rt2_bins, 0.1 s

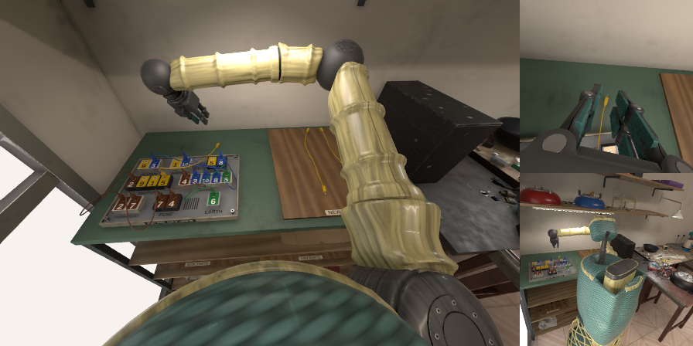R 814 -55 178, 47 -36 -81, -57 -82 4, 26. Base. Head -22 46. Camera 124 -31 524, 64 -26 -72, -38 -93 0

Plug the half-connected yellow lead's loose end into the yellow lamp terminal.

0 131 122 113 122 117 125 196 128 128 128 128 128
